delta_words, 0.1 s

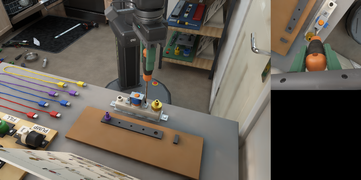R 31 315 463, 1 100 1, -30 0 95, 31. Camera 527, 0 67 74, 100 0 0

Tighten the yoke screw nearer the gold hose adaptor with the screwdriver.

R down 5 away 1 cw 28 close 10
